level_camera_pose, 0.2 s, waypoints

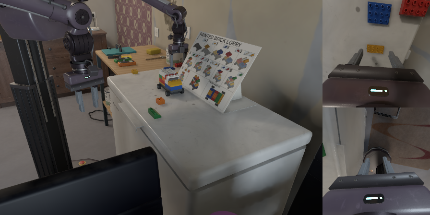R -240 353 690, 0 100 0, -74 0 -67, 38. L 101 415 1364, 0 100 0, 89 0 45, 76. Base. Camera 475, 0 46 89, 100 0 0
R440588423500600500426500433038 L525604591500600500589500545076 B500500500

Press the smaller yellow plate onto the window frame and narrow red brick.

R440588423500600499426500433038
